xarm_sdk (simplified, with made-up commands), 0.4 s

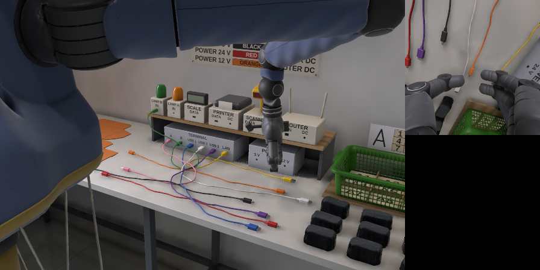R 663 -461 96, 4 -9 -99, 97 25 2, 29, tips 0 -27 159, 15 25 161, -15 25 160. Base. Camera -550 -763 662, 85 39 -35, 42 -91 0
arm.set_servo_cartesian([663.3, -461.0, 95.6, 179.0, 5.8, 104.5])
arm.set_gripper_position(162)
arm.move_thumb(0.0, -26.8, 158.9)
arm.move_index(15.2, 24.8, 160.6)
arm.move_middle(-15.2, 24.6, 160.1)
base.move(0.0, 0.0, 0.0)

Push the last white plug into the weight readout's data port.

arm.set_servo_cartesian([648.6, -545.2, 63.7, 178.8, 6.0, 92.9])
arm.move_thumb(0.0, -26.9, 158.9)
arm.move_index(15.2, 24.9, 160.5)
arm.move_middle(-15.2, 24.7, 160.0)
